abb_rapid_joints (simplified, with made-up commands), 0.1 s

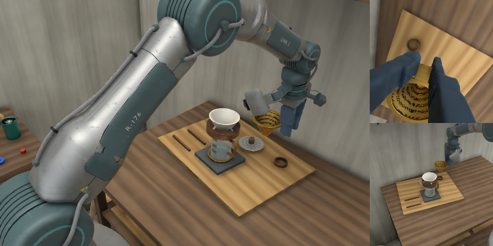R joints 3 45 75 1 53 -95, 725 -36 210, 13 0 -99, -99 -2 -13, 18. Torso joints 262. Base. Camera -36 -382 757, 58 59 -56, 72 -69 2
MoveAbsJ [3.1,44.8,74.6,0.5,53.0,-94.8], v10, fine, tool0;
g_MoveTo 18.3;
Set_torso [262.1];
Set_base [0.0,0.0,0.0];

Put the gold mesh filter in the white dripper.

MoveAbsJ [2.4,43.2,75.7,0.4,53.9,-94.2], v150, fine, tool0;
g_MoveTo 0.0;
Set_base [-0.1,0.0,0.0];
